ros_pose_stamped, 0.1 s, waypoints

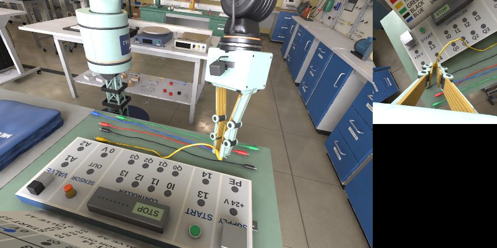R 833 -779 929, 5 -26 -96, -77 61 -21, 11. Camera 808 -1166 1279, -15 78 -61, 97 25 8
pose: {position: {x: 0.8333, y: -0.7793, z: 0.9291}, orientation: {x: 0.422, y: -0.897, z: 0.131, w: 0.033}}
gripper: {position: 0.0113}

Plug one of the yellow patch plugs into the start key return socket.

pose: {position: {x: 0.8303, y: -0.7827, z: 0.9279}, orientation: {x: 0.445, y: -0.880, z: 0.143, w: 0.084}}
gripper: {position: 0.0000}
